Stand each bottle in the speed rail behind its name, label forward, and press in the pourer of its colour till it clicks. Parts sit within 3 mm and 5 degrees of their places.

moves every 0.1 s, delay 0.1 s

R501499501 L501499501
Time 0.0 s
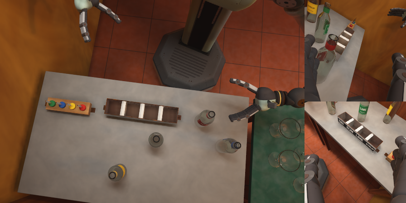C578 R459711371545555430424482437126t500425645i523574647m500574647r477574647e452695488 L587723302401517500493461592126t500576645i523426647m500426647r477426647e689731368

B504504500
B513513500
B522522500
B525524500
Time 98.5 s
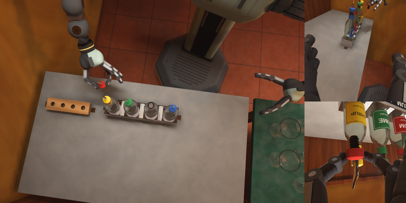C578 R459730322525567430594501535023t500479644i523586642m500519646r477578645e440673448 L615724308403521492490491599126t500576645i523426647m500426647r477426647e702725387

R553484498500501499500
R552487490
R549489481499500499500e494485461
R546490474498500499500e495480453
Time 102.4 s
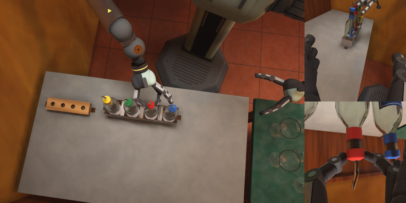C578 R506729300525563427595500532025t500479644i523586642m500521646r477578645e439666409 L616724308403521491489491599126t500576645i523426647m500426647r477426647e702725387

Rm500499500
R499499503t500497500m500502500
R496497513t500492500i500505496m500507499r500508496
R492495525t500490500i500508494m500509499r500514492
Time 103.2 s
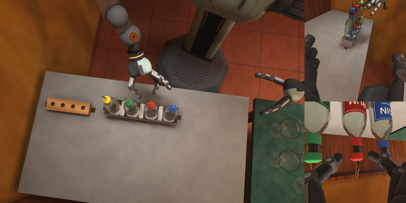C578 R502728314525563427595500532044t500469645i523595635m500530646r477592637e437669425 L615724308403521492490491599126t500576645i523426647m500426647r477426647e702725387

R496507512
Rr500504497
hold
hold
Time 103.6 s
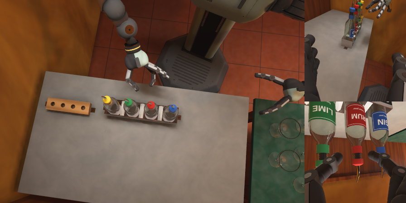C578 R499731320525563427595500532044t500469645i523602630m500530646r477602630e438671434 L615724308403521492489491599126t500576645i523426647m500426647r477426647e702725387

hold
R500499502
R493498502
R481496501
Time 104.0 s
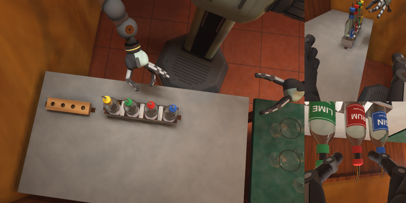C578 R499731320525563427595500532044t500469645i523602629m500530646r477603629e438671434 L615724308403521492489491599126t500576645i523426647m500426647r477426647e702725387

R469493501499499500500
R459490501498498500500
R455488499499498499500
R455486497
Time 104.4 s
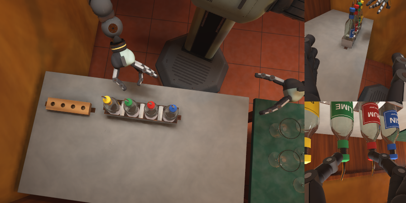C578 R484728320527562426594500534044t500469645i523602629m500530646r477603629e439672442 L615724308403521492489491599126t500576645i523426647m500426647r477426647e702725387

R457485492500499500500
R460484486501498501500
R466485483e498491484
R474489485501499501500e498490483
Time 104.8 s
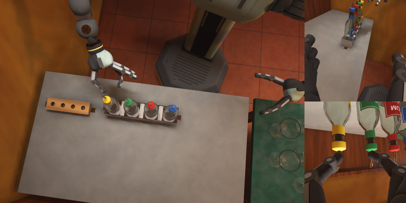C578 R466721315529563428593500537044t500469645i523602629m500530646r477603629e439672444 L615724308403521491489491599126t500576645i523426647m500426647r477426647e702725387

R484492490501499501500
R494496497
R499498500
R500499501500500500500
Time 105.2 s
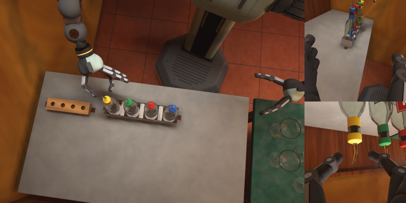C578 R460719311529564429593500538044t500469645i523602629m500530646r477603629e438669439 L615724308403521492489491599126t500576645i523426647m500426647r477426647e702724387

hold
R501500501
hold
hold
R501499501
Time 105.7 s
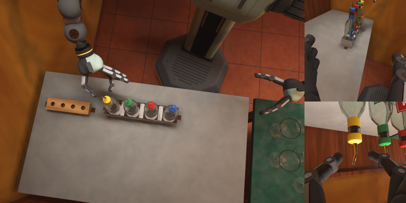C578 R460719311529564429593500538044t500469645i523602629m500530646r477603629e438669439 L615724308403521492489491599126t500576645i523426647m500426647r477426647e702724387

R502500501
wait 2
R500499501
R500500500t500502500m500498500
R503508494t500503499m500496499
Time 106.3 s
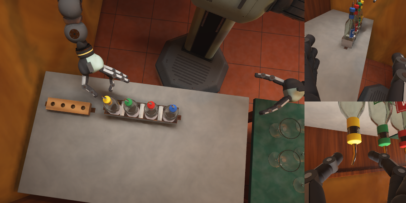C578 R460719311529564429593500538043t500469645i523602629m500530646r477603629e438669439 L615724308403521492489491599126t500576645i523426647m500426647r477426647e702724387

R505517489t500509498i500496503m500487497r500498502
R505520487t500501500i500501500m500499500r500499500
R504516490i500501499
R503509495r500501499
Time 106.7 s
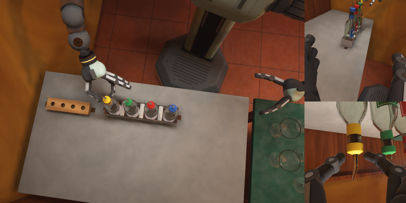C578 R462727306529564429593500538034t500473645i523601630m500525646r477600632e438669433 L615724308403521491489491599126t500576645i523426647m500426647r477426647e702724387

hold
Rr500502498
Rt500502500m500499500r500503497
Rt500505500m500496500
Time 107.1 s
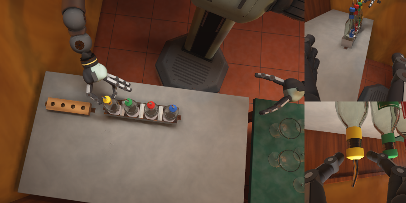C578 R462728306529564429593500538038t500472645i523602629m500527646r477599633e438670432 L615724308403521492489491599126t500576645i523426647m500426647r477426647e702724387

hold
Rt500505500m500496500
Rt500505500m500496500
Rt500505500m500496500
Rt500500499m500496500
Rt500506498i500499501m500492498
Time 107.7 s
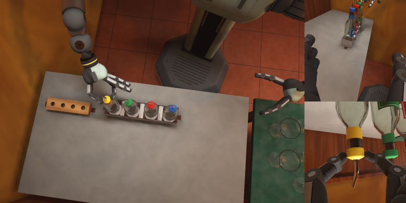C578 R462728306529564429593500538027t500478645i523602629m500522647r477599633e438670432 L615724308403521492489491599126t500576645i523426647m500426647r477426647e702724387

Rt500517494i500495504m500475490r500501499
Rt500528487i500494505m500462479r500498502
Rt500530485i500494505m500459476r500495504
Rt500530485i500494505r500494505
Rt500529486i500494505m500459476r500494504
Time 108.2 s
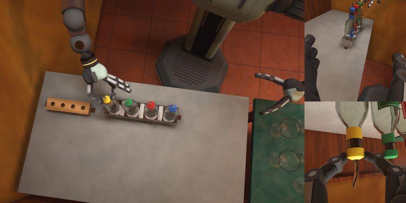C578 R462728306529564429593500538023t500480644i523597633m500520646r477596635e438670432 L615724308403521492489491599126t500576645i523426647m500426647r477426647e702724387

Ri500493505m500458476r500495503
Ri500493504r500497502
Ri500493504
Ri500493504
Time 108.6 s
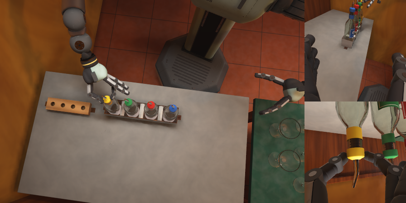C578 R462728306529564429593500538023t500480644i523590639m500520646r477587642e438670432 L615724308403521492489491599126t500576645i523426647m500426647r477426647e702724387

R500498501i500493504
hold
Ri500495502
hold
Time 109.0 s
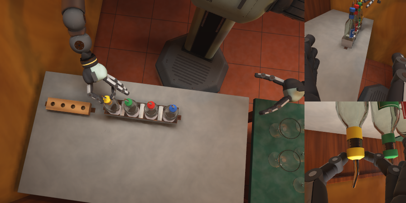C578 R462728306529564429593500538023t500480644i523582643m500520646r477587642e438670432 L615724308403521492489491599126t500576645i523426647m500426647r477426647e702724387

Ri500497501r500502499
hold
R501496501
R501494501
R500493501
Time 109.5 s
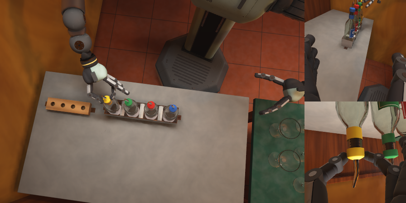C578 R462728306529564429593500538023t500480644i523578645m500520646r477588641e438670432 L615724308403521492489491599126t500576645i523426647m500426647r477426647e702724387

R499494502500499500500
hold
R500496502
hold
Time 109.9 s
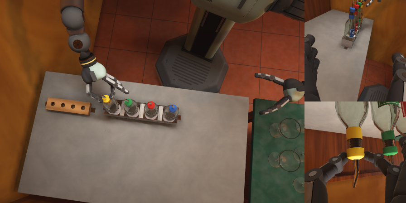C578 R462726306530564429592500538023t500480644i523578645m500520646r477588640e438669433 L615724308403521492489491599126t500576645i523426647m500426647r477426647e702724387

hold
hold
hold
hold
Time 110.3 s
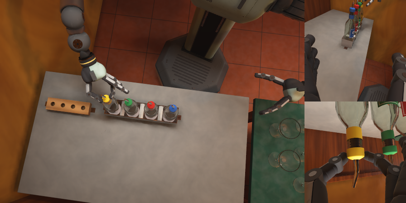C578 R462726306530564429592500539023t500480644i523578645m500520646r477588640e438669433 L615724308403521492489491599126t500576645i523426647m500426647r477426647e702724387

hold
hold
hold
hold
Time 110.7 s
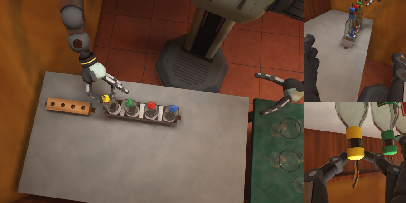C578 R462726306530564429592500539023t500480644i523578645m500520646r477588640e438669433 L615724308403521492489491599126t500576645i523426647m500426647r477426647e702724387

hold
R501500502
R502502502
R502503502
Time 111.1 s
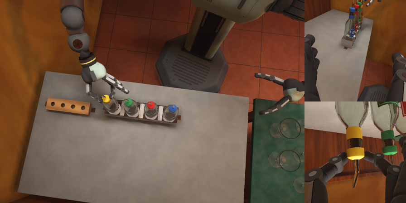C578 R462726306530564429592500539023t500480644i523578645m500520646r477588640e438669433 L615724308403521492489491599126t500576645i523426647m500426647r477426647e702724387

R501503501
R500502501
R500501501
hold
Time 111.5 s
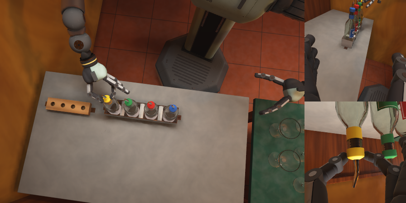C578 R462728306530564429592500539023t500480644i523578645m500520646r477588640e438670433 L615724308403521492489491599126t500576645i523426647m500426647r477426647e702724387

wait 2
R501500501t500522491m500467483
Rt500508498m500488496
R501500501500499500500t500499500m500500501
Rm500501500
Rt500499500
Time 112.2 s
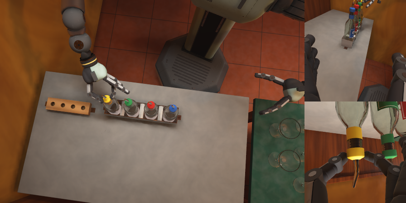C578 R462728306530564429592500539025t500479645i523578645m500522646r477588640e438670433 L615724308403521492489491599126t500576645i523426647m500426647r477426647e702724387

Rm500500499
Rt500498500m500502500
Rt500493500i500508496m500507500r500505497
Rt500490500i500516491m500508500r500507495
Rt500490500i500517490m500505500r500506496
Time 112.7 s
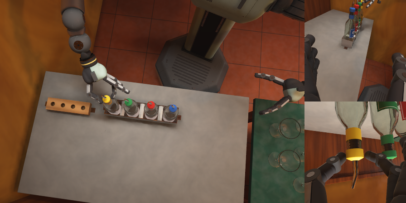C578 R462728306530564430592500539034t500474645i523581643m500526646r477590639e438670433 L615724308403521492489491599126t500576645i523426647m500426647r477426647e702724387

Rt500495500i500515490r500509492
Rt500499500i500511492r500508494
Rr500507494
Ri500504496r500505496
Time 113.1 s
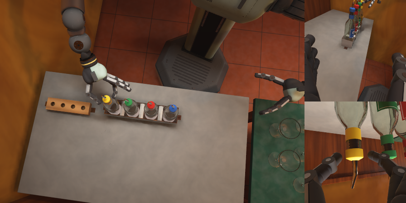C578 R462728306530564430592500539044t500468645i523601631m500529646r477600632e438670433 L615724308403521492489491599126t500576645i523426647m500426647r477426647e702724387

hold
Ri500501499
R500498502i500504496
R496490511i500504496
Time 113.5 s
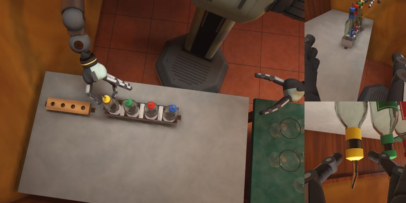C578 R462728306530564430592500539044t500468645i523599632m500529646r477602629e438670433 L615724308403521492489491599126t500576645i523426647m500426647r477426647e702724387

R492482521
R488475532i500504496
R486473537i500504496
R487478532i500504496
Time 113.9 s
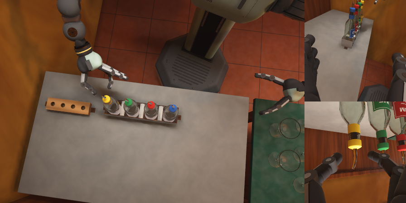C578 R458720316530564429592500539044t500468645i523600632m500529646r477602629e439670442 L615724308403521492490491599126t500576645i523426647m500426647r477426647e702724387

R491485524
R496493513
hold
hold
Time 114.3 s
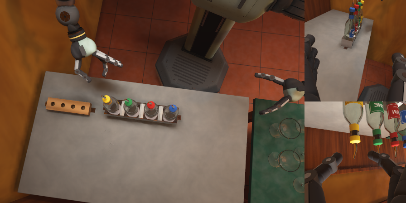C578 R454715325530564429592500539044t500468645i523599632m500529646r477602629e441672451 L615724308403521492489491599126t500576645i523426647m500426647r477426647e702724387

hold
R500499501
hold
hold
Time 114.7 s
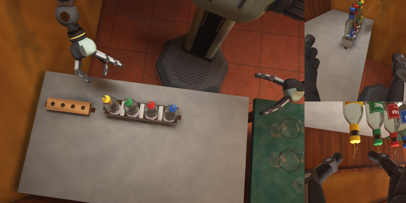C578 R454715325530564429592500539044t500468645i523599632m500529646r477602629e441672451 L615724308403521492489491599126t500576645i523426647m500426647r477426647e702724387

hold
hold
R501499501
hold
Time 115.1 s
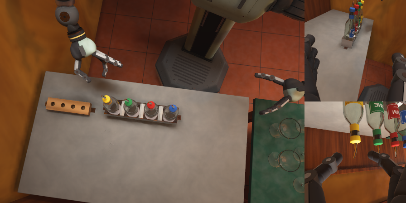C578 R454715325530564430592500539044t500468645i523599632m500529646r477602629e441672451 L615724308403521492489491599126t500576645i523426647m500426647r477426647e702724387

hold
hold
hold
hold
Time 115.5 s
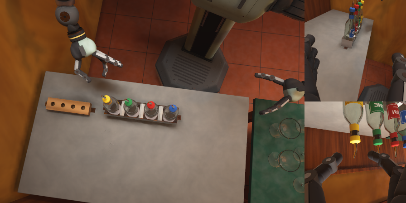C578 R454715325530564430592500539044t500468645i523599632m500529646r477602629e441672451 L615724308403521492489491599126t500576645i523426647m500426647r477426647e702724387

done
